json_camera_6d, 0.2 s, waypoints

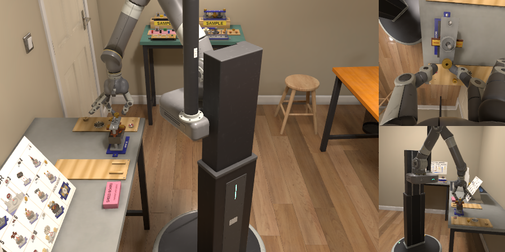R -331 -72 1753, 0 84 54, -100 0 1, 26, tips 0 -22 176, 30 123 159, 0 27 180, -30 124 157. Base. Camera 1863, -1 -84 -54
{"arm": {"position": [-0.331, -0.072, 1.753], "rotation": [-0.009, 0.536, -0.844, -1.000, -0.004, 0.008], "gripper": 0.026, "thumb": [0.000, -0.022, 0.176], "index": [0.030, 0.123, 0.159], "middle": [0.000, 0.027, 0.180], "ring": [-0.030, 0.124, 0.157]}, "base": [0.000, 0.000, 0.000]}

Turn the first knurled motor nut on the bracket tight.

{"arm": {"position": [-0.339, -0.075, 1.758], "rotation": [-0.012, 0.536, -0.844, -1.000, -0.002, 0.013], "gripper": 0.016, "thumb": [0.000, -0.022, 0.176], "index": [0.030, 0.125, 0.157], "middle": [0.000, 0.017, 0.177], "ring": [-0.030, 0.125, 0.157]}, "base": [0.000, 0.000, 0.000]}
